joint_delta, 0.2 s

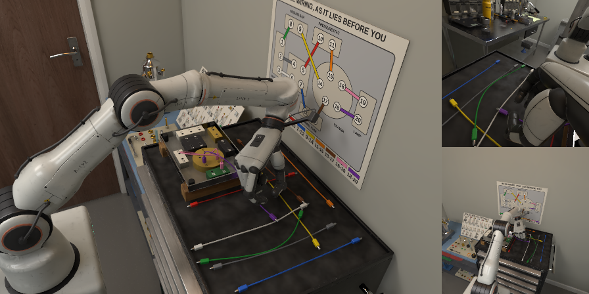R joints -5 49 59 -81 141 124, 643 -90 46, 5 -41 -91, -97 -23 5, 9, tips 24 45 155, 25 89 157, 9 62 105, -14 57 94, -30 56 84. Torso joints 527. Base. Camera 238 -651 740, 34 72 -60, 91 -42 0

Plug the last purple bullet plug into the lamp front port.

R504525493527482551499t500500500i500500500m500500499r500500499l500501499 B500500500
